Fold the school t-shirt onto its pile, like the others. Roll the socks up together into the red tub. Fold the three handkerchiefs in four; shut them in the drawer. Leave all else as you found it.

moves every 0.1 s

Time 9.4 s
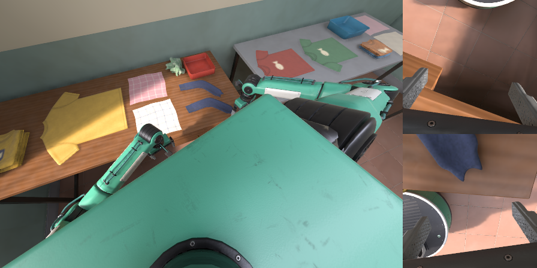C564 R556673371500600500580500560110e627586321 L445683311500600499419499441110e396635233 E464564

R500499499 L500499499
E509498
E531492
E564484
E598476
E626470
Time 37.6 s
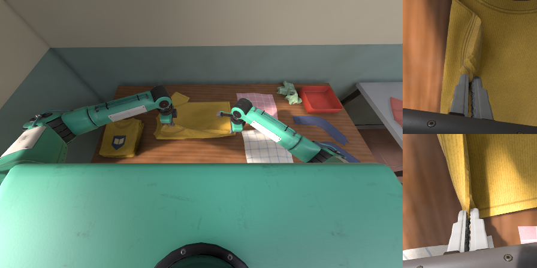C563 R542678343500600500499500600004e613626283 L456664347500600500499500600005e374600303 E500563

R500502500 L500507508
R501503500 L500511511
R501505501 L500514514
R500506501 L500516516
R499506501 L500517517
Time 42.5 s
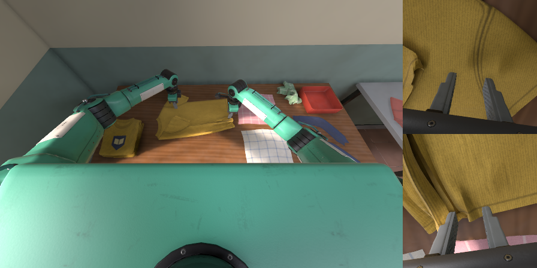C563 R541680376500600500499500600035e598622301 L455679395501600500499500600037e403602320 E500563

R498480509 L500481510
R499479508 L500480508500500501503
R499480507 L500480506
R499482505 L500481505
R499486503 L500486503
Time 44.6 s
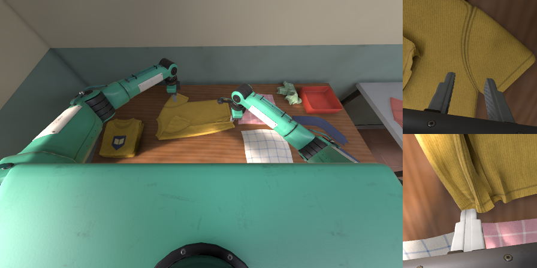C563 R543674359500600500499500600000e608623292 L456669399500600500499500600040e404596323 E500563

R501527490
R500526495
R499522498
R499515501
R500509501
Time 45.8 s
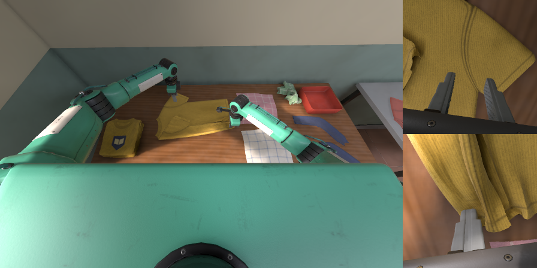C563 R543687356500600500499500600000e606627288 L456669399500600500499500600040e404596323 E500563

R501499492
R501499489
R501500486
R501500484
R501500483
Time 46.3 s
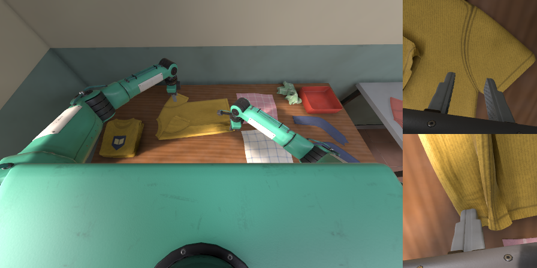C563 R544687351500600500499500600000e609627285 L456669399500600500499500600040e404596323 E500563

R501499483
R501499484
R501499484
R501500485
R500499487
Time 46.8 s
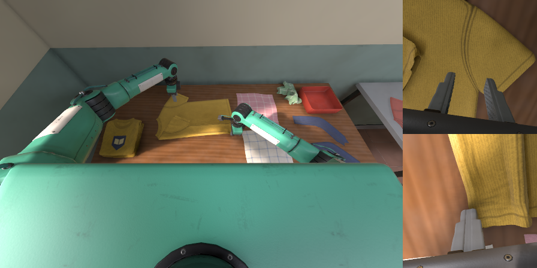C563 R544687343500600500499500600000e613628280 L456669399500600500499500600040e404596323 E500563

R500499490
R500499494
R500500497
hold
R500499499
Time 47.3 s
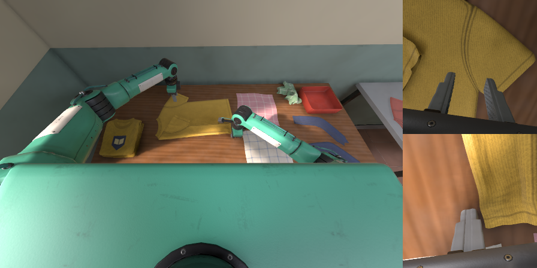C563 R544687340500600500499500600000e614628278 L456669399500600500499500600040e404596323 E500563

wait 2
R500495500
R500489502501500500510 L499499499500499500500
R499480505501500500509 L498499499500498500500
R499473508500500500513 L498499499500497500500
R499474512 L498499500500497500500
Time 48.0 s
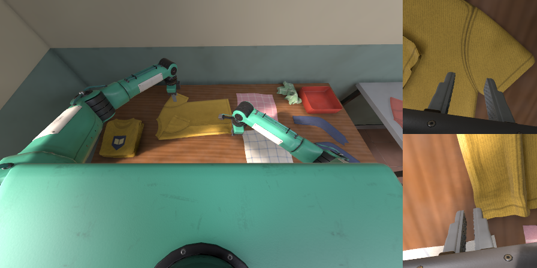C563 R544680343500600501499499600014e614626281 L455669399500600500497500600040e404596323 E500563

R498479516500499500504 L498499500500497500500
R498485520500498500500 L498499500
R498489524500498500505 L498499499500499500500
R497492527500498500500 L498499499500499500500
R496493529500498500504 L498500499
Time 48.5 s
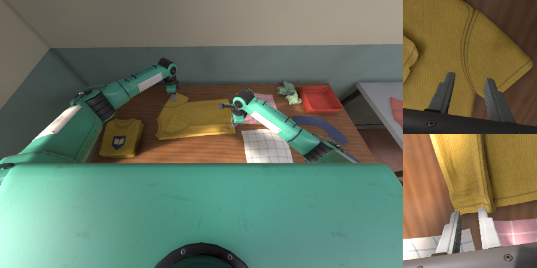C563 R543673354500600500497500600023e610623289 L454669400500600500493500600040e404596323 E500563

R496494533500497500500 L498500499500499500500
R495495536500497500505 L498500499
R495495539501498500500 L499500500500498500500
R495496541501498500503 L499500500
R495497540 L499500499
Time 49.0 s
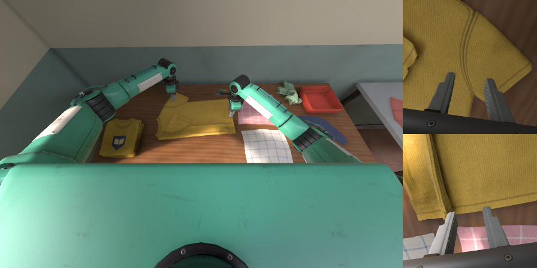C563 R541671374500600500492500600035e601619302 L454670400500600500491500600040e404596323 E500563

R495497536500498500500 L499500499
R496498527 L500500499500499500500
R498498517501499500500
R499499507
hold
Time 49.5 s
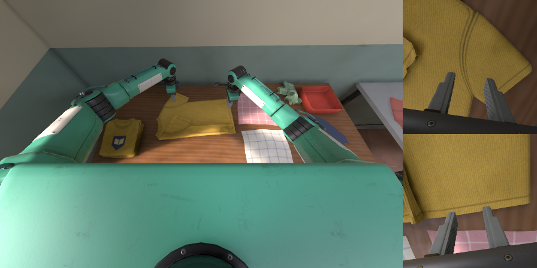C563 R540670386500600500490500600035e593615309 L454670400500600500490500600040e404596323 E500563

hold
hold
B503500500
B513500500
B525500500
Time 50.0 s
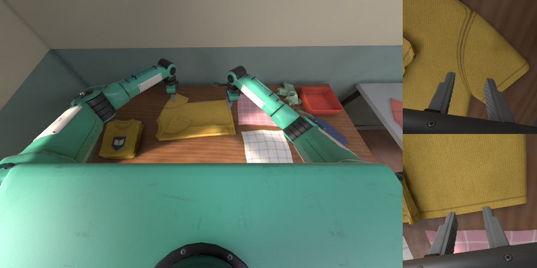C563 R539670387500600501490499600035e593616310 L454669401500600500490500600040e404597324 E500563

B535500500
B540500500
B539500500
R500497497 B532500500
B520500500
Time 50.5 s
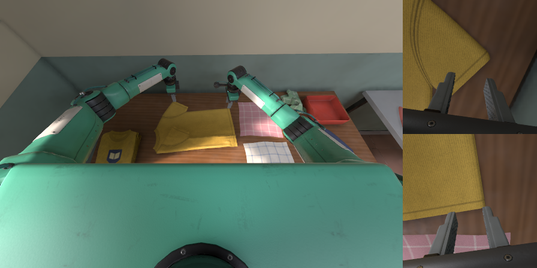C564 R539671385500600500490500600035e593615307 L454671399500600499490501599040e404596320 E500563

hold
hold
hold
hold
hold
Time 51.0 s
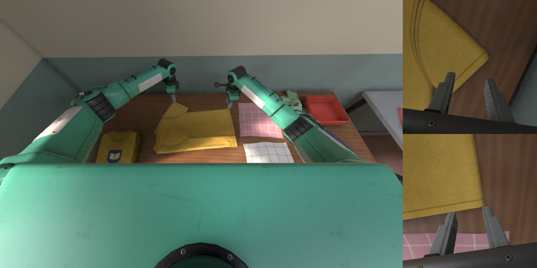C563 R539670386500600500490500600035e593615310 L454670400500600500490500600040e404596323 E500563

L500501501
hold
hold
hold
hold
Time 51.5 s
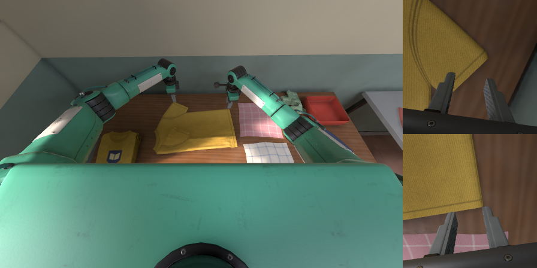C563 R539670386500600500490500600035e593615310 L454670400500600500490500600040e404596323 E500563

hold
E501490
E501474
E500463
E500467
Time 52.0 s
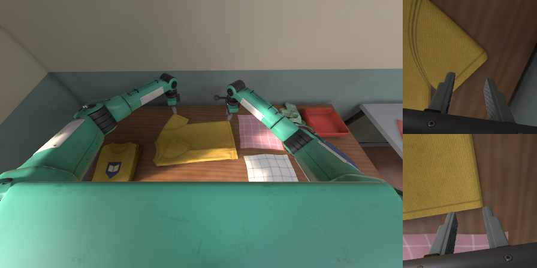C558 R540672385500600500490500600035e593617308 L454672399500600500490500600040e405598322 E500557

hold
hold
hold
hold
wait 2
R500501499 L500501498
